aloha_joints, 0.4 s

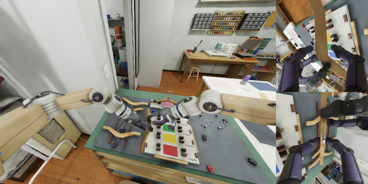R joints 87 23 -105 89 -32 15 72, 419 4 186, -1 71 -70, 2 70 71, 5, tips 0 -9 145, 0 12 146. L joints 68 32 -77 103 -54 0 40, 371 19 183, 0 -71 -70, 39 65 -65, 40, tips 0 29 146, 0 -28 146. Torso joints 631. Base. Head 11 38. Camera 102 17 653, 77 15 -62, 19 -98 0
[1.182, 0.553, -1.336, 1.799, -0.936, 0.004, 0.699, 0.32, 0.000, 0.029, 0.146, 0.000, -0.028, 0.146, 1.514, 0.409, -1.826, 1.553, -0.557, 0.270, 1.248, 0.04, 0.000, -0.009, 0.145, 0.000, 0.012, 0.146, 0.631, 0.000, 0.000, 0.000, 0.194, 0.671]

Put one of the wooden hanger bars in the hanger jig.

[1.214, 0.626, -1.314, 1.838, -1.028, 0.027, 0.845, 0.32, 0.000, 0.029, 0.146, 0.000, -0.029, 0.146, 1.538, 0.400, -1.821, 1.518, -0.640, 0.285, 1.360, 0.00, 0.000, 0.021, 0.125, 0.000, -0.032, 0.113, 0.631, 0.000, 0.000, 0.000, 0.194, 0.671]
